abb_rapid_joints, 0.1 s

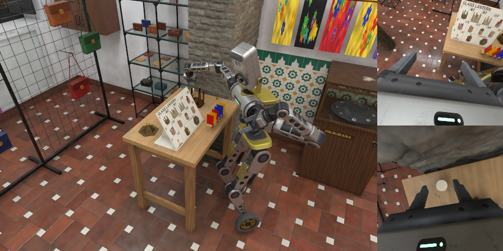R joints 73 92 -86 61 -106 83 102, 234 -750 98, -26 -30 -92, -76 65 0, 62. L joints 94 134 -39 131 -34 81 -22, 205 335 406, 66 -41 -63, -58 -81 -9, 110. Torso joints 429. Base. Camera 713 1359 1223, -17 -79 -59, -98 21 -1
T_ROB_R: MoveAbsJ [73.3,92.4,-86.3,61.0,-106.1,83.2,102.4], vmax, fine, tool0;
T_ROB_R: g_MoveTo 62.0;
T_ROB_L: MoveAbsJ [93.5,133.5,-39.1,131.2,-34.2,80.5,-22.3], vmax, fine, tool0;
T_ROB_L: g_MoveTo 110.0;
Set_torso [429.4];
Set_base [0.0,0.0,0.0];

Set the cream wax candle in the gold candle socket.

T_ROB_R: MoveAbsJ [72.8,92.2,-86.7,60.8,-105.7,82.5,102.6], vmax, fine, tool0;
